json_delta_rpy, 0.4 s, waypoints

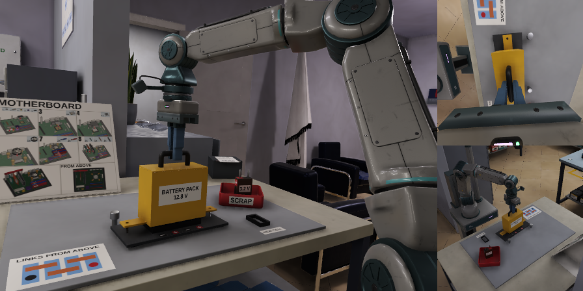R 535 117 184, 0 0 -100, 100 10 0, 11. Base. Camera -85 383 289, 85 -52 -12, -52 -85 6

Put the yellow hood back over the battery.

{"arm": {"position": {"x": 0.0, "y": -0.4, "z": -7.0}, "rotation": {"roll": 0.0, "pitch": 0.0, "yaw": 0.1}, "grip": 0.07}}
